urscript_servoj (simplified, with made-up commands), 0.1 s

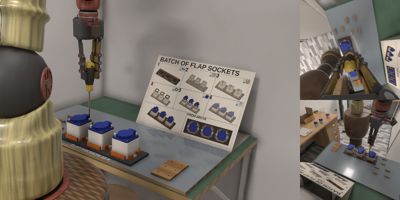R joints -32 17 26 81 0 55 137, 556 330 254, 0 0 -100, 97 -25 0, 31. Torso joints 280. Camera -309 -507 559, 79 53 -31, 57 -82 5
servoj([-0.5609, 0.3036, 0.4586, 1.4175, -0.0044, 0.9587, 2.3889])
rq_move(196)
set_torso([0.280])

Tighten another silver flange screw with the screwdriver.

servoj([-0.5581, 0.3035, 0.4565, 1.4157, 0.0005, 0.9617, 1.9335])
rq_move(213)
